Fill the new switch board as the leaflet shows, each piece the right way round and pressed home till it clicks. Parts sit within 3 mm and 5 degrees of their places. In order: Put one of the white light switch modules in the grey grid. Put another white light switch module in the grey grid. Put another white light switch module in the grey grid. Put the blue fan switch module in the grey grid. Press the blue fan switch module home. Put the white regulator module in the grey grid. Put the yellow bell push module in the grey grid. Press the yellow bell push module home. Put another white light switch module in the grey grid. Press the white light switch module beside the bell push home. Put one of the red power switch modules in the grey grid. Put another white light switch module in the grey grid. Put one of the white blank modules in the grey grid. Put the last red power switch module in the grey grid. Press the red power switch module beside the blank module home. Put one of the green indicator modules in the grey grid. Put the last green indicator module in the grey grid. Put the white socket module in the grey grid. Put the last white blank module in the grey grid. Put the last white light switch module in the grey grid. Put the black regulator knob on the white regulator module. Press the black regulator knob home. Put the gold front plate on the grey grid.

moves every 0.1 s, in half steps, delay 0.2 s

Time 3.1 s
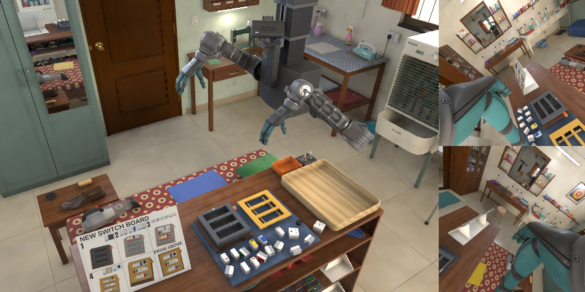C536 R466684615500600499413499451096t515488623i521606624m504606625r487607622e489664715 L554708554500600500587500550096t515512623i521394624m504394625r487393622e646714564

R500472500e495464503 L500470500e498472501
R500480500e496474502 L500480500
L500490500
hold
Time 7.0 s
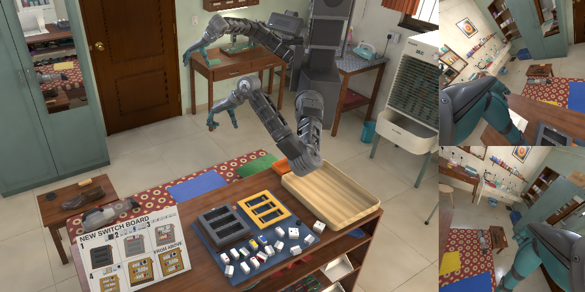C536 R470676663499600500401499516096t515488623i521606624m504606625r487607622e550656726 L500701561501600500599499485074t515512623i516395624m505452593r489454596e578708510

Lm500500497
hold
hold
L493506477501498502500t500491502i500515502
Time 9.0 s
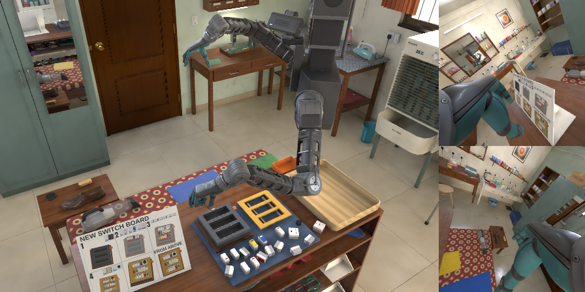C536 R470676663499600500401499516096t515488623i521606624m504606625r487607622e550656727 L477758493477597497596524517031t515486625i515424625m506457573r490460565e588753527

L476606430494484512500
L475610434496484511500
L477612438496486511500
L481610445496488511500
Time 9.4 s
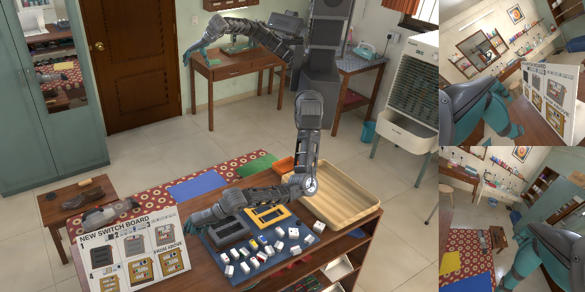C536 R470676663499600500401499516096t515488623i521606624m504606625r487607622e550656727 L472781478470595491591531527039t515490625i515416625m506456574r490460566e585757532

L482604453497490508500
L486584465496492506500
L491558476497494504500
L497530488
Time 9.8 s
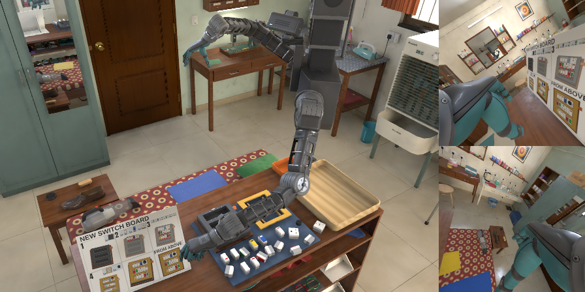C536 R470676663499600500401499516096t515488623i521606624m504606625r487607622e550656727 L468802467466593488587536532039t515490625i515416625m506456574r490460566e577757535

hold
hold
hold
hold
hold
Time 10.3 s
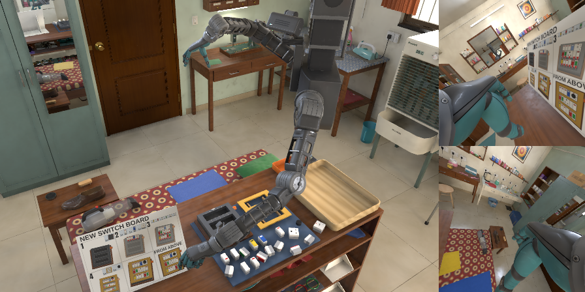C536 R470676663499600500401499516096t515488623i521606624m504606625r487607622e550656727 L468806466466593487587537533039t515490625i515416625m506456574r490460566e574757535

hold
L510486506500502500500
L528476518500506500500
L560484538501516497500
L585498559501526493500
L602506571503532492500
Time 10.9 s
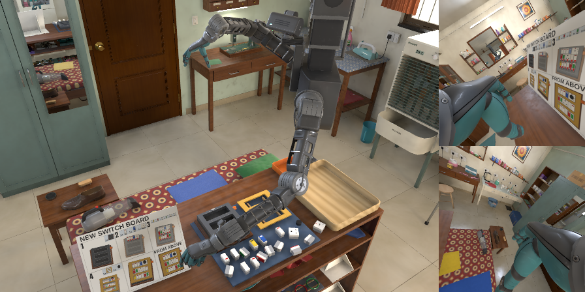C536 R470676663499600500401499516096t515488623i521606624m504606625r487607622e550656727 L470803468465593487587537532039t515490625i515416625m506456574r490460566e579758535

L606510574502538490500
L606514574502542490500
L603516573501544488500
L604520575501546488500
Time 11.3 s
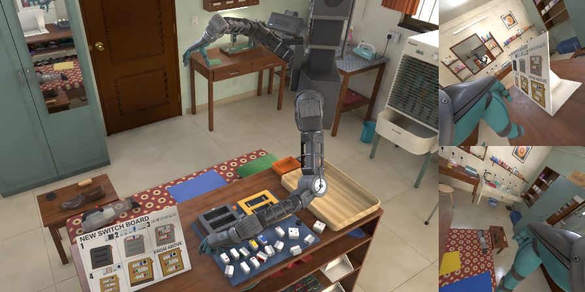C536 R470676663499600500401499516096t515488623i521606624m504606625r487607622e550656727 L491804482469595495594531512039t515490625i515416625m506456574r490460566e601763536

L604520575500548487500
L602522576498548487500
L601524574498550487500
L602528576497550488500
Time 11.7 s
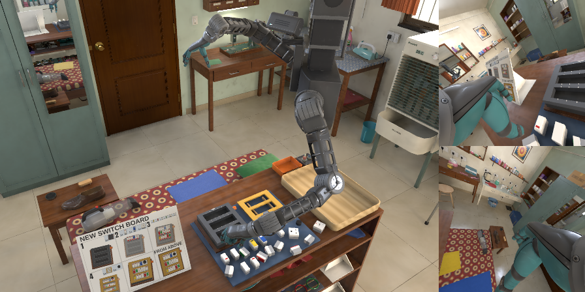C536 R470676663499600500401499516096t515488623i521606624m504606625r487607622e550656727 L513808498478597503596523481039t515490625i515416625m506456574r490460566e619761540

L602528576494548487500
L602530576494546487500
L600532576495546489500
L600536576496544491500
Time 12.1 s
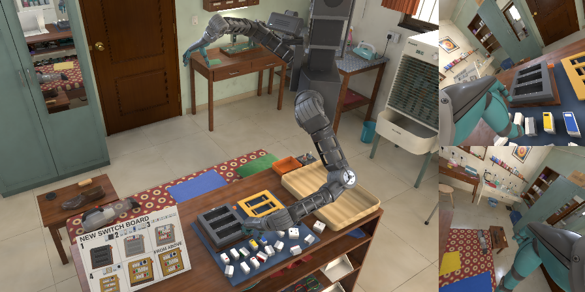C536 R470676663499600500401499516096t515488623i521606624m504606625r487607622e550656727 L538814516490599505583512445039t515490625i515416625m506456574r490460566e637756545

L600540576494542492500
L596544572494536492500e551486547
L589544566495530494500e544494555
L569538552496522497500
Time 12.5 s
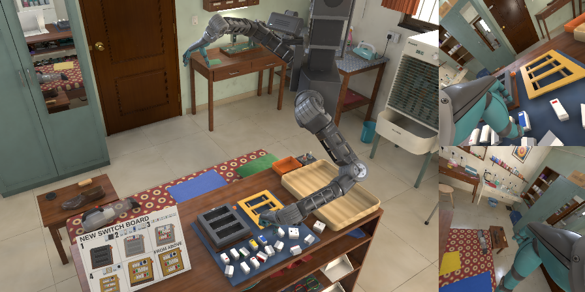C536 R470676663499600500401499516096t515488623i521606624m504606625r487607622e550656727 L560822532497600502562503422039t515490625i515416625m506456574r490460566e649752553

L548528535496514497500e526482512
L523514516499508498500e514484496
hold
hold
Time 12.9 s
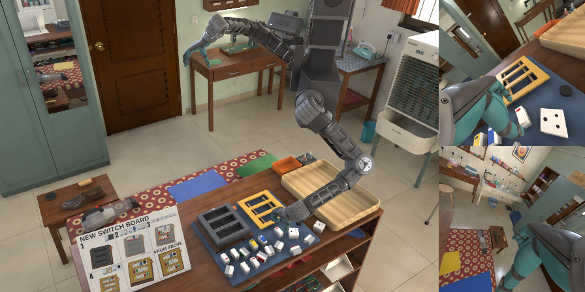C536 R470677663499600500401499516096t515488623i521606624m504606625r487607622e550656726 L573829541500600499551500414039t515490625i515416625m506456574r490460566e655749558

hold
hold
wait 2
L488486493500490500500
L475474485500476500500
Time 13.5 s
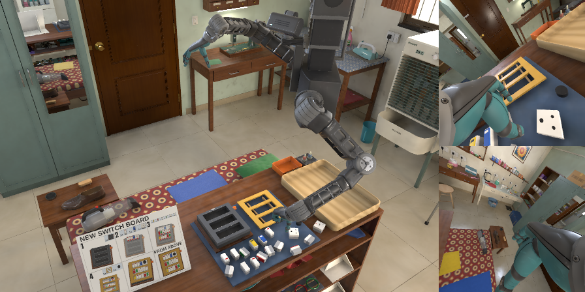C536 R470676663499600500401499516096t515488623i521606624m504606625r487607622e550656726 L573829541500600500550500413039t515490625i515416625m506456574r490460566e655749557

L456478472500454500500
L441488464500434500500
L433496461500424500500
L436498464500420500500
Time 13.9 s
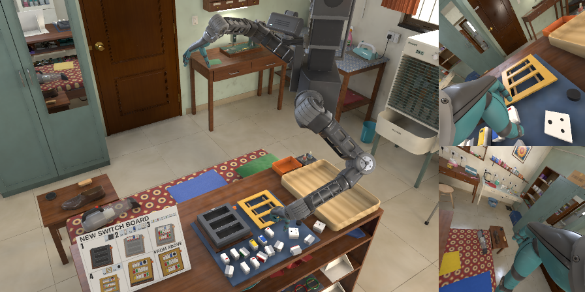C536 R470677663499600500401499516096t515488623i521606624m504606625r487607622e550656726 L568825538500600500565500424039t515490625i515416625m506456574r490460566e654751559

L442500466500418500500e478542552
L446500466500418500500e473544555
L447502468497418499500e479528530
L448502469497418499500e482518509
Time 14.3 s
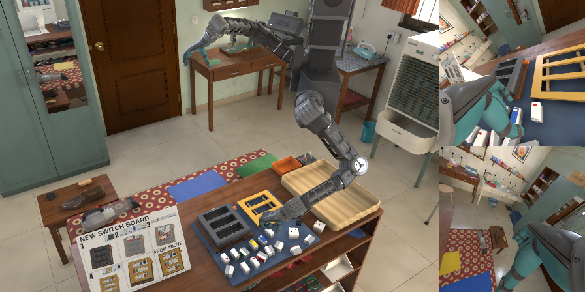C536 R470676663499600500401499516096t515488623i521606624m504606625r487607622e550656726 L554825530500600501596500471039t515490625i515416625m506456574r490460566e650759567

L450500468497420499500e474522506
L449502471498420501500e459532511
L447504472498418501500e446538512
L449504471500418500500e435540504
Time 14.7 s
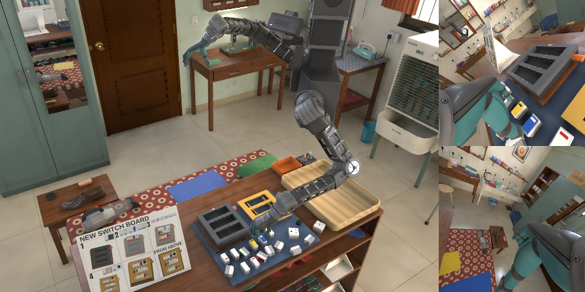C536 R470677663499600500401499516096t515488623i521606624m504606625r487607622e550656726 L544825523501600501595499530039t515490625i515416625m506456574r490460566e645764571

L449502471499418498500e426538489
L448502469497418499500e420530471
L445504468497418499500e410522454
L444504467499420498500e394520459
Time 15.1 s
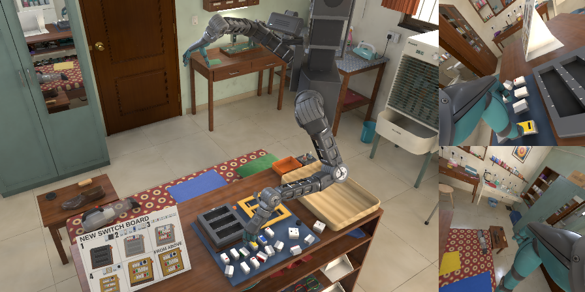C536 R470677663499600500401499516096t515488623i521606624m504606625r487607622e550656726 L531826517500600501557499582039t515490625i515416625m506456574r490460566e628774569

L442504466499420498500e374526487
L440506466499420498500e356524513
L436510468499422498500e340512522
L435512466499426498500
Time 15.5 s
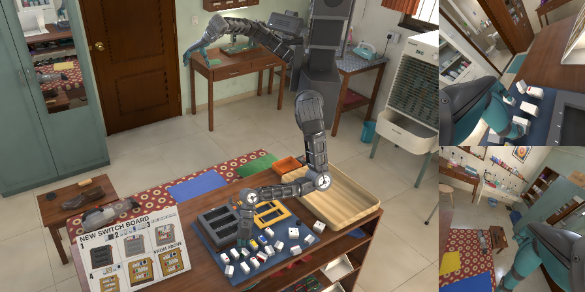C536 R470677663499600500401499516096t515488623i521606624m504606625r487607622e550656726 L521827510499600501508499600039t515490625i515416625m506456574r490460566e610777564

L444512471499440498500
L458508476499458498500
L479506488499480498500
L492502497500494500500
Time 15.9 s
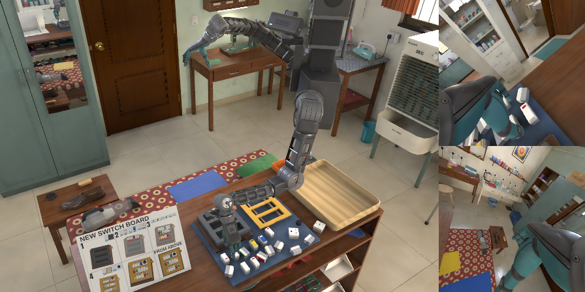C536 R470676663499600500401499516096t515488623i521606624m504606625r487607622e550656727 L508829503499600500457500590039t515490625i515416625m506456574r490460566e579777567

hold
hold
hold
hold
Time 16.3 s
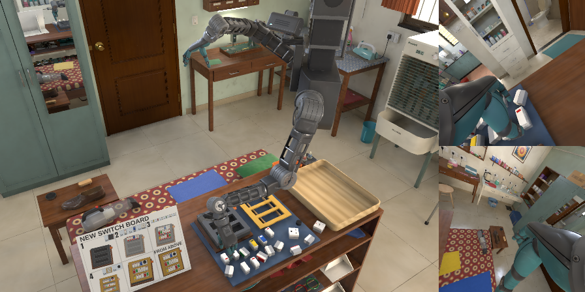C536 R470677663499600500401499516096t515488623i521606624m504606625r487607622e550656727 L505829501500600500449500586039t515490625i515416625m506456574r490460566e573775566

hold
L496522502500502500500
L495542503
L495542504500502500500
L498528501
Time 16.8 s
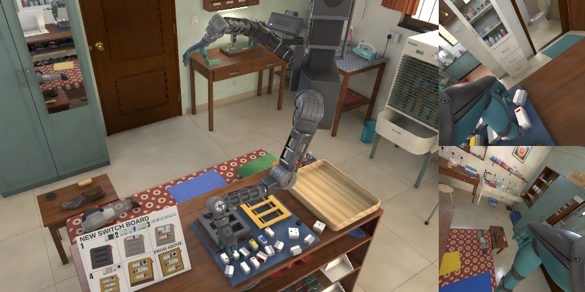C536 R470676663499600500401499516096t515488623i521606624m504606625r487607622e550656727 L505832501500600500450500586039t515490625i515416625m506456574r490460566e572775566

L500514500
L500506500
hold
hold
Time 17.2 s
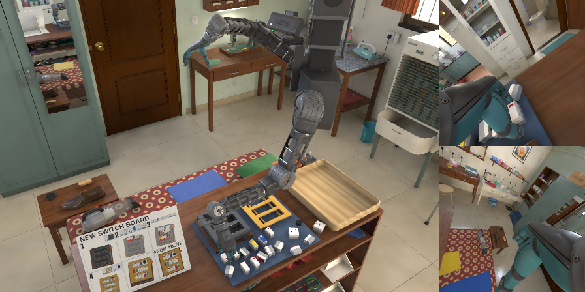C536 R470676663499600500401499516096t515488623i521606624m504606625r487607622e550656727 L504837501500600500450500587039t515490625i515416625m506456574r490460566e571774566

hold
L500498500t500487500i500512500
L498498501
Lt500488500i500512500
Lt500499499i500503499
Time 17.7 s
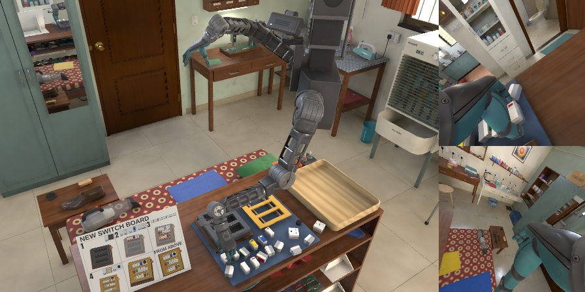C536 R470676663499600500401499516096t515488623i521606624m504606625r487607622e550656727 L504838501500600500450500587035t515488625i515419626m506456574r490460566e571774567

Lt500492498i501511498m500500498r500500498
Lt501484496i502518496m500500497r500500497
Lt501480496i502519496m500500497
L500496500t502479495i503521495m500500497r500500497
